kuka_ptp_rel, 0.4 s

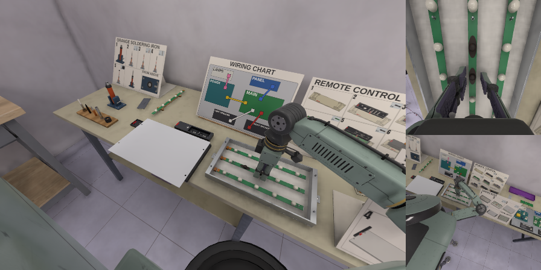R joints 62 95 -83 125 98 -93 -27, 617 6 26, 0 0 -100, 100 1 0, 30. Torso joints 594. Base. Camera 228 39 527, 63 34 -70, 48 -88 0

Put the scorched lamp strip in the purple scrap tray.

PTP_REL {A1 0.07, A2 -0.04, A3 -0.05, A4 -0.10, A5 -0.02, A6 0.00, A7 0.32}
GRIP(0.0)
